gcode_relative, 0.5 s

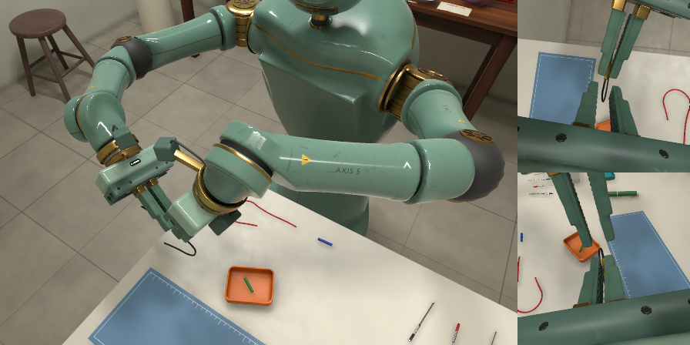R 680 57 136, 10 85 -52, 98 1 20, 5. L 676 95 155, 22 -44 -87, -98 -8 -20, 16. Camera 829 374 639, -49 -42 -77, -65 76 0

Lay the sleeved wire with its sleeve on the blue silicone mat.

T1 G91 G1 X0.0 Y0.0 Z0.0 A0.0 B0.0 C0.0 S0.4
T2 G91 G1 X-12.4 Y57.5 Z47.1
